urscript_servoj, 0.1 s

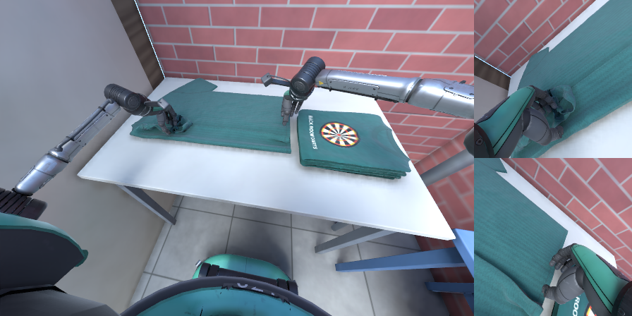R joints 99 23 -104 72 -113 59 -120, 653 -72 874, -9 1 -100, 100 -2 -9, 41, tips 15 19 124, 21 74 125, 4 75 125, -13 75 121, -28 77 109. L joints 32 55 -20 96 48 -65 18, 569 372 844, 0 0 -100, -100 0 0, 38, tips 15 -20 125, 21 -73 126, 4 -73 125, -13 -74 122, -28 -76 109. Torso joints 229. Base. Head 10 45. Camera 140 14 1271, 59 12 -80, 17 -98 -2
servoj([1.7337, 0.3998, -1.8108, 1.2607, -1.9709, 1.0232, -2.0861]) # right
rq_move(147) # right
set_thumb([0.015, 0.019, 0.124]) # right
set_index([0.021, 0.074, 0.125]) # right
set_middle([0.004, 0.075, 0.125]) # right
set_ring([-0.013, 0.075, 0.121]) # right
set_little([-0.028, 0.077, 0.109]) # right
servoj([0.5502, 0.9632, -0.3414, 1.6766, 0.8456, -1.1309, 0.3082]) # left
rq_move(154) # left
set_thumb([0.015, -0.020, 0.125]) # left
set_index([0.021, -0.073, 0.126]) # left
set_middle([0.004, -0.073, 0.125]) # left
set_ring([-0.013, -0.074, 0.122]) # left
set_little([-0.028, -0.076, 0.109]) # left
set_torso([0.229])
set_base([0.000, 0.000, 0.0000])
set_head([0.1750, 0.7840])

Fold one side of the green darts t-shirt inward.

rq_move(146) # right
set_thumb([0.015, 0.018, 0.124]) # right
servoj([0.5336, 0.9555, -0.3471, 1.6706, 0.8320, -1.1083, 0.3115]) # left
set_thumb([0.015, -0.020, 0.124]) # left
set_little([-0.028, -0.077, 0.109]) # left
set_base([0.000, 0.000, 0.0002])
